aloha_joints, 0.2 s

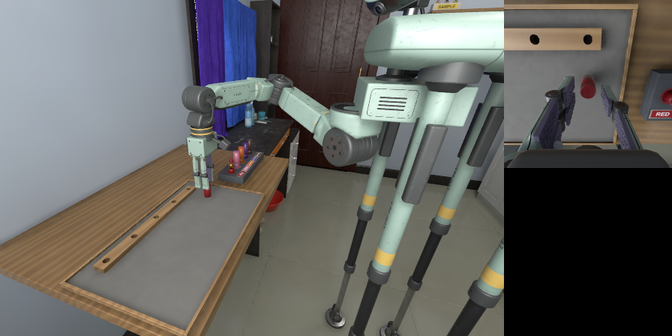R joints 48 107 -82 117 -71 89 -107, 634 100 67, 0 0 -100, -5 -100 0, 39. Torso joints 555. Base. Camera 313 681 419, 25 -87 -43, -96 -29 1
[0.830, 1.871, -1.427, 2.041, -1.238, 1.559, -1.864, 0.32, 0.555, 0.000, 0.000, 0.000]

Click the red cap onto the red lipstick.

[0.827, 1.852, -1.459, 2.057, -1.270, 1.536, -1.856, 0.32, 0.555, 0.000, 0.000, 0.000]
